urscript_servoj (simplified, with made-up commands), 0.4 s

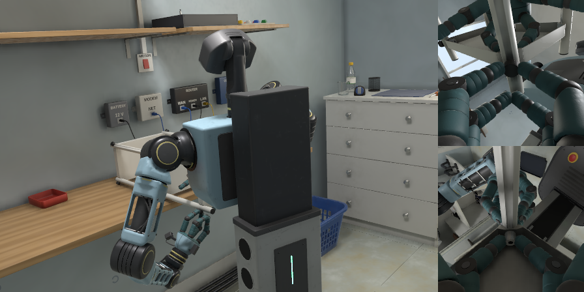R joints 110 23 -128 111 -22 44 -75, 282 35 836, -52 51 -68, 18 -71 -68, 112, tips 19 -92 115, 19 92 115, -19 11 132, -19 -13 132. L joints -16 31 -40 88 -15 86 -162, 236 57 799, 11 -71 69, -36 62 70, 11, tips 19 14 130, 19 -13 131, -19 -5 127, -19 6 128. Torso joints 592. Base. Camera -944 601 1346, 86 -46 -23, -48 -87 -8
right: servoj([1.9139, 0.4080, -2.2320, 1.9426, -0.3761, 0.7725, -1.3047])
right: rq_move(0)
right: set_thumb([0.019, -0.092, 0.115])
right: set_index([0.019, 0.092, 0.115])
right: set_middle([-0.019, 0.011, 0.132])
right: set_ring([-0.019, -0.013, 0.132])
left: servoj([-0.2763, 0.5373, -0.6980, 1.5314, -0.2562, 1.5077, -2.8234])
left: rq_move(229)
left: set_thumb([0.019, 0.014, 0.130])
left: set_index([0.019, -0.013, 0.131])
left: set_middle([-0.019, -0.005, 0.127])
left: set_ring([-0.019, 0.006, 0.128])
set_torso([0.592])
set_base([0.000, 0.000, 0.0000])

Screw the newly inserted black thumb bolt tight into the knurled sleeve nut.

right: servoj([1.9146, 0.4082, -2.2318, 1.9409, -0.3755, 0.7750, -1.3044])
right: set_index([0.019, 0.092, 0.116])
right: set_middle([-0.019, 0.000, 0.128])
right: set_ring([-0.019, -0.001, 0.128])
left: servoj([-0.2788, 0.5397, -0.6992, 1.5332, -0.2546, 1.5050, -2.8190])
left: rq_move(225)
left: set_thumb([0.019, 0.016, 0.131])
left: set_index([0.019, -0.016, 0.131])
left: set_middle([-0.019, -0.007, 0.128])
left: set_ring([-0.019, 0.009, 0.128])
